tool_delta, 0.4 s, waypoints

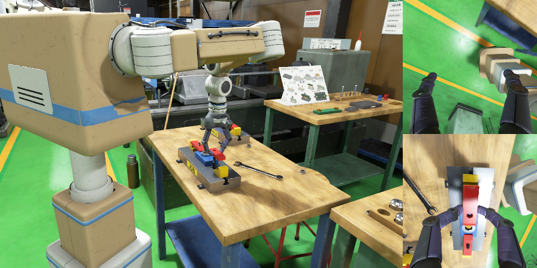R 58 404 908, 0 100 0, -91 0 -41, 21, tips 0 -19 145, 0 19 146. L -473 279 1254, 0 100 0, 81 0 -58, 126, tips 0 75 146, 0 -74 147. Base. Camera 520, 0 35 94, 100 -1 0

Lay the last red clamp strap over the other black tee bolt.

R500499506498501500485t500526487i500462479 L500500500 B500500500
